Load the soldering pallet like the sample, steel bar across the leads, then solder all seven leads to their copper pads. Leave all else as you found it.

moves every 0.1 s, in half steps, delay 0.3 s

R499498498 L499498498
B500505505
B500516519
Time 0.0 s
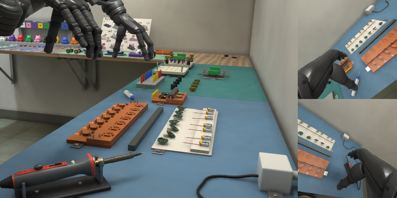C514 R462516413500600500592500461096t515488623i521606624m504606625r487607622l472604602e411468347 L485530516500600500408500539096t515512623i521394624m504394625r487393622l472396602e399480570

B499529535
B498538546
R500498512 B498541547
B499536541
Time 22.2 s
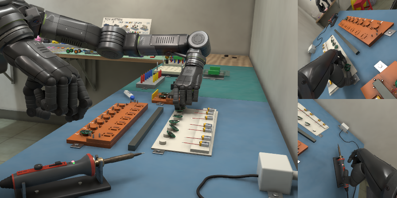C514 R463543376500600500597500478015t517526607i518568608m506543574r490540566l478539560e381494327 L527569494500600500541500591018t517476606i517430607m506457575r490460566l479461559e467522536

Lt500497500i500505500
Lt500498500i500505500
Lt500503500i500501500
Lt500500499i500502499m500500498r500500498l500500499
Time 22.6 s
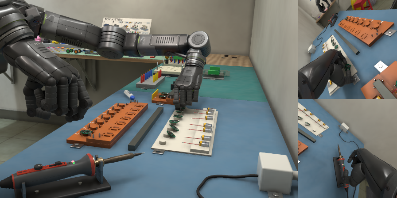C514 R463543376500600500597500478015t517526607i518568608m506543574r490540566l478539560e381494327 L527569494500600500541500591011t517472606i517435607m506457574r490460566l479461559e467522536

Lt500499499m500500497r500500497l500500497
Lt500496499i500504499m500500497r500500497l501500497
L498492501m500500497r500500497
L494484501m500500497r500500497l501499498
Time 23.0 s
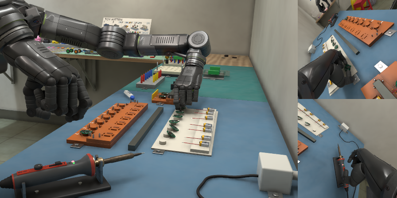C514 R463543376500600500597500478015t517526607i518568608m506543574r490540566l478539560e381494327 L527569494501600500541500591011t517473606i518437607m506457573r490460565l479461559e467522536

L475470500498498501500i501504499m500500497r500500497l500500498
L450460501499494503500i501504498m500500497l500500498e478508567
R498496501 L422464505500490500500m500500497r500499498l500499498e462516592
L402476505500488500500e447522598
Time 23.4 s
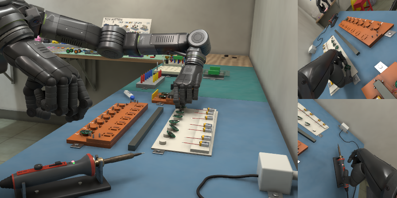C514 R464543376500600500597500478015t517526607i518568608m506543574r490540566l478539560e381494327 L526567493500600500540500591009t517471607i518437608m506457569r490460562l479460556e467522536

L391486502498488501500e442522592
L388494501498488501500m500499499r499499499
L388500501498488501500
L391506502499488503500
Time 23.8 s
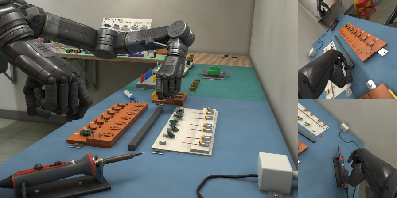C514 R464542376500600500597500478015t517526607i518568608m506543574r490540566l478539560e381494327 L510561494501600500534499594009t517471607i518437608m506457566r491459559l479459553e459525553

L404516501499488503500
L422524500498490501500
L453518501
L482506501
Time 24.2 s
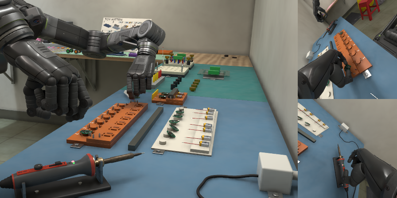C514 R464543376500600500597500478015t517526607i518568608m506543574r490540566l478539560e381494327 L488562494500600500526500596009t518471607i518437608m506456565r490459559l479459553e447527569

L497500499
hold
hold
hold
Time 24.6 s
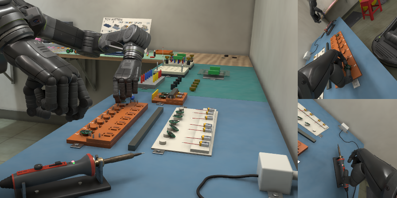C514 R464543376500600500597500478015t517526607i518568608m506543574r490540566l478539560e381494328 L480565494500600500523500597009t518471607i518437608m506456565r490459559l479459553e440527575

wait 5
L500498500
hold
hold
hold
L498504501500492500500
L497508499500486500500
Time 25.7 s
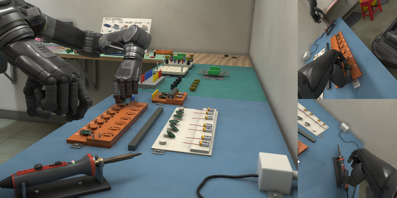C514 R464543376500600500597500478015t517526607i518568608m506543574r490540566l478539560e381494327 L480565494500600500523500597009t518471607i518437608m506456565r490459559l479459553e441528575

L496510500500488500500
L498506501
L498504501
L498500501
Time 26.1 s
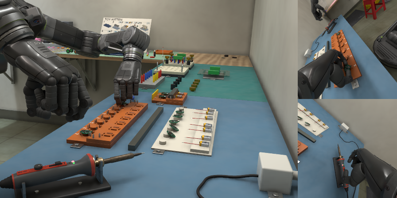C514 R464543376500600500597500478015t517526607i518568608m506543574r490540566l478539560e381494327 L480567494500600500517501598009t518471607i518437608m506456565r490459559l479459553e440528576

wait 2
Lt500499499i500502499
Lt500501500i500501500
Li500499500
Lt500502500i500498500
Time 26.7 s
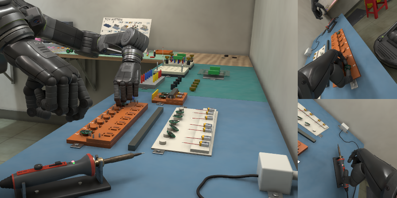C514 R464543376500600500597500478015t517526607i518568608m506543574r490540566l478539560e381494328 L480567494500600500516500599009t518471607i518437608m506456565r490459559l479459553e439528576

Lt500503500i500497500
Li500496500m500500502r500500502l500500502
Lm500501505r500501504l500501504
Li499499500m500500506r500501504
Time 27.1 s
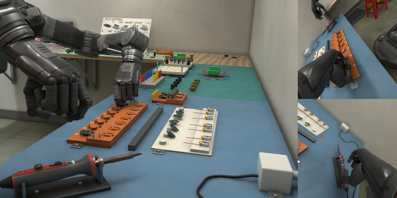C514 R464543376500600500597500478015t517526607i518568608m506543574r490540566l478539560e381494327 L480568494500600500516500599011t518472607i518436608m506456565r490459559l479459553e439528576

L498494501m500500506r500501504l501502503
L498488501r500500502l501501503
L511476496500488500500t499502500i500497500r500500502l500500502
L537464488500466500500m500500501r500500502
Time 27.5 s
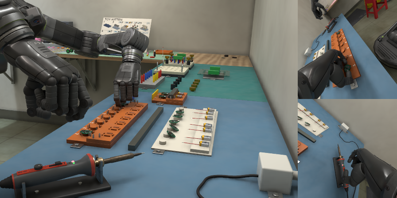C514 R464543376500600500597500478015t517526607i518568608m506543574r490540566l478539560e381494327 L480568494500600500516500599015t518474607i518432608m506457570r490460562l478460557e439528576

L564464483500440500500m500500501
L582476479502422499500e522490486
L592488476500412500500
L595496474500408500500
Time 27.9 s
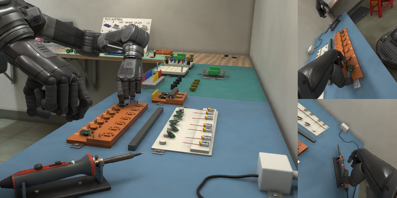C514 R464543376500600500597500478015t517526607i518568608m506543574r490540566l478539560e381494328 L483564493500600500506500600017t517476607i517431608m506456573r490460565l478461559e440527576

L595504474499408498500
L595510474501408497500
L591518474501412497500
L581528477501422497500
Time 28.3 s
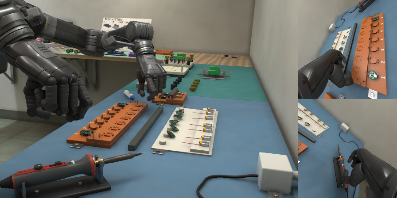C514 R464543376500600500597500478015t517526607i518568608m506543574r490540566l478539560e381494327 L501561489499600500450499587018t517476607i517430608m506456574r490460566l478461559e445527571

L559528483501442497500
L528516493502470499500
hold
hold
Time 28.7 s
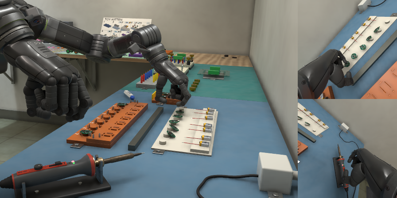C514 R464543376500600500597500478015t517526607i518568608m506543574r490540566l478539560e381494327 L520564483499600499410500543018t517476607i517430608m506456574r490460566l478461559e454531558

hold
hold
hold
hold
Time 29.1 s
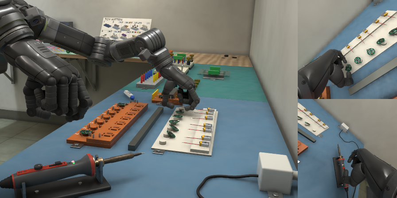C514 R463543376500600500597500478015t517526607i518568608m506543574r490540566l478539560e381494327 L524567483499600500405500531018t517476607i517430608m506456574r490460566l478461559e456533554

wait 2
L503502501499514498500
L505508502499524498500
L504510503500520500500
L501508502t501497500i500503500
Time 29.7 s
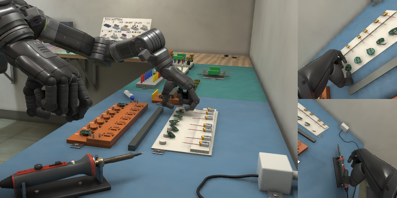C514 R464543376500600500597500478015t517526607i518568608m506543574r490540566l478539560e381494327 L524567482500600500405500532018t517476607i517430608m506456574r490460566l478461559e456533554

Lt501495500i501505500
Li501505500
Li500505500
Li500505500
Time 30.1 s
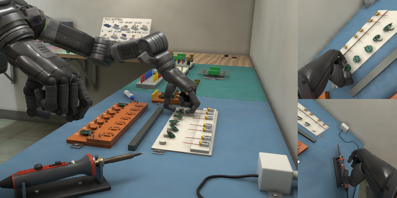C514 R464543376500600500597500478015t517526607i518568608m506543574r490540566l478539560e381494327 L525569483500600500410500543016t517475607i517431608m506456574r490460566l478461559e455533555

Lt500501500i500501500
Lt500500499i501502499m500500499r500500499
Lt500498498i501502498m500500497r500500497l501500497
Lt500497498i500504498
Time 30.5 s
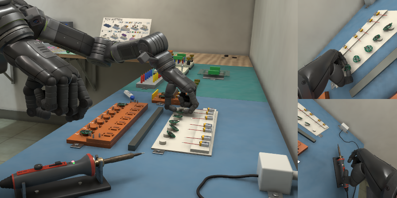C514 R464543376500600500597500478015t517526607i518568608m506543574r490540566l478539560e381494327 L525569483500600500409500543011t518472607i518437608m506456574r490460566l478461559e455533555

L498492501t500497499m500500497r500500497
L496484500500496500500m500500497r500500497l500500498
L478470501500478500500m500500497l500500498
L455462502500458500500m500500497r500500497l500499498
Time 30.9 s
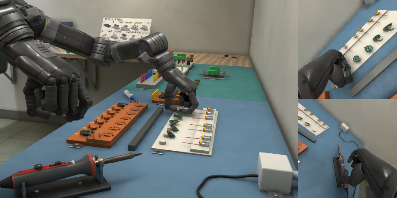C514 R464543376500600500597500478015t517526607i518568608m506543574r490540566l478539560e381494327 L525569483500600500409500542010t518471606i518437607m506456571r490460563l479461557e455533555

L433466503500438500500
L419476502500422500500m500500497r500499498l500499498e507508480
L411484501500416500500
L414490502502416499500
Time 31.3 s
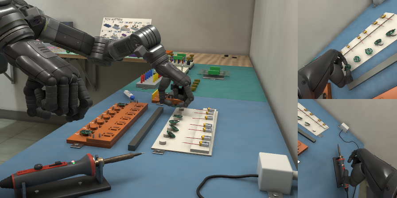C514 R464543376500600500597500478015t517526607i518568608m506543574r490540566l478539560e381494327 L519563483500600500403500524009t518471606i518437608m506456568r490460560l478460554e455532555

L426496503501430502500r500498499e522496458
L439498498501444502500e539432480
L447498500501450502500e550380490
L443502504501444502500e548362480
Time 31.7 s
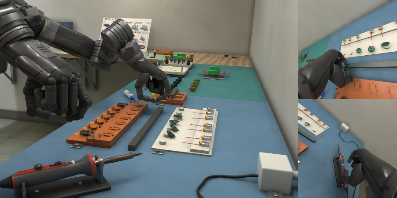C514 R464543376500600500597500478015t517526607i518568608m506543574r490540566l478539560e381494327 L502561483501600499405500468009t518471606i518437608m506456565r490459559l478459553e457536549

L430506507501432502500e542366460
L424510508501426502500e531392446
L429518508501428502500e520432445
L443520504502444503500e513466458
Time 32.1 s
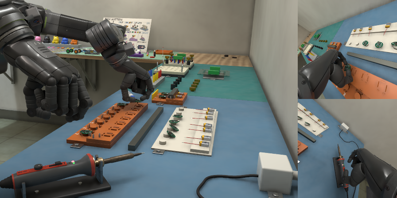C514 R464543376500600500597500478015t517526607i518568608m506543574r490540566l478539560e381494327 L491561483501600499424500435009t518471606i518437608m506456565r490458558l478459553e465517546

L465514503502468503500e507486475
hold
hold
hold
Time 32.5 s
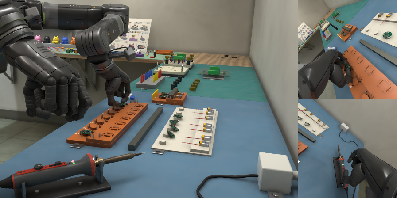C514 R463543376500600500597500478015t517526607i518568608m506543574r490540566l478539560e381494327 L478565483501600500458501409009t518471606i518437608m506456565r490458558l478459553e470502536

hold
hold
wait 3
L498504501e501494497
L500508500500504500500e501490497
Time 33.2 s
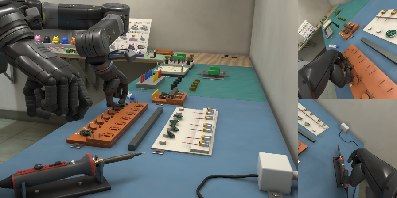C514 R464543376500600500597500478015t517526607i518568608m506543574r490540566l478539560e381494327 L477565484500600501460500408009t518471606i518437608m506456565r490458558l478459553e470501535

L500508500e502488495
L500506500e502488499
Le501492497
L498500501
hold
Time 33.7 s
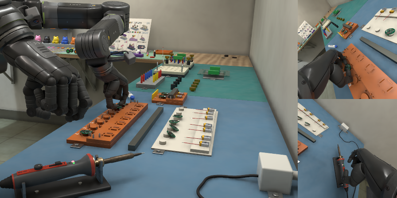C514 R464543376500600500597500478015t517526607i518568608m506543574r490540566l478539560e381494327 L477567483500600501458500409009t518471606i518437608m506456565r490458558l478459553e470500534

hold
hold
Lt500499499i501502499
L499500503t500501500i500501500e501488502
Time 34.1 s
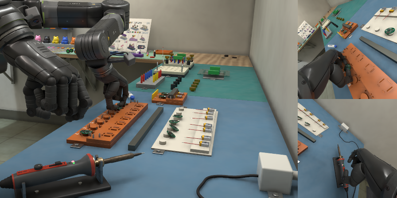C514 R464543376500600500597500478015t517526607i518568608m506543574r490540566l478539560e381494328 L477567483500600501458500409009t518470606i518436608m506456565r490458558l478459553e470499534

Li500499500e501486497
Lt500502500i500498500
Lt500503500i500497500
Lt500502500
Li499497500
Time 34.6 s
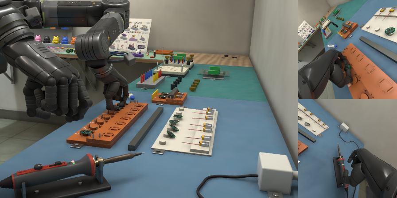C514 R464543376500600500597500478015t517526607i518568608m506543574r490540566l478539560e381494327 L477567483500600501458500409010t518471606i518436608m506456565r490458558l478459553e470497534

hold
L499494503
L498488501m500500502r500501502l500500501e500482500
L506478499497512499500t500503500i500498500m500500504l501501502e496460497
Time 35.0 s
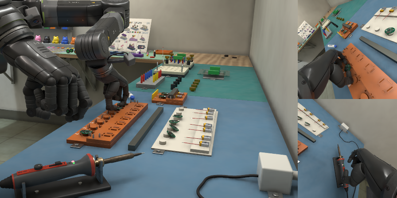C514 R463543376500600500597500478015t517526607i518568608m506543574r490540566l478539560e381494327 L477567483500600501458501409014t518474606i518434608m506456565r490458558l478459553e470497533

L519470496499534498500m500500506l501502503e492438502
L533468493500556500500t499502500m500500506r500500502l501502503e488444520
L543476490500574500500l500501503e486460536
L549486489500584500500m500500503r500500502e484484553
